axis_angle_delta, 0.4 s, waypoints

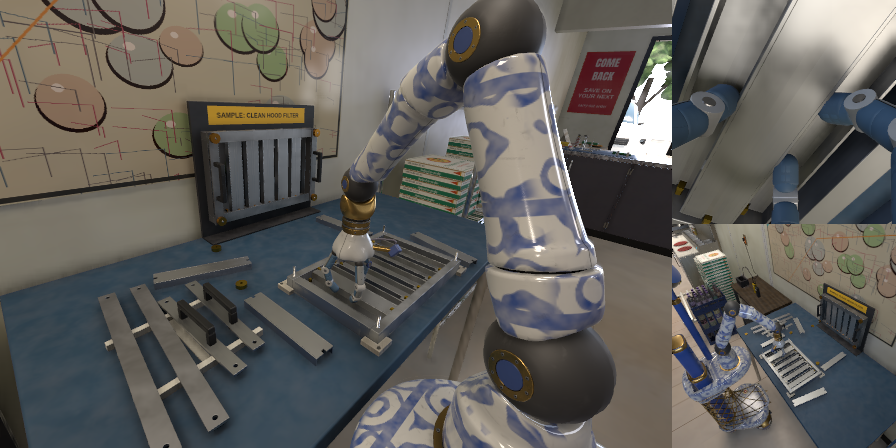R 425 -149 890, -1 1 -100, 0 100 1, 51, tips 0 -38 147, 26 17 146, -26 17 146. Base. Camera 77 333 1301, 59 -71 -39, -75 -66 7

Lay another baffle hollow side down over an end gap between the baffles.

position: 0.0 -0.1 0.3; gripper: 5.6; thumb: 0.0 -0.3 0.0; index: 0.3 0.1 0.0; middle: -0.3 0.2 0.0
base: 0.0 0.0 0.0
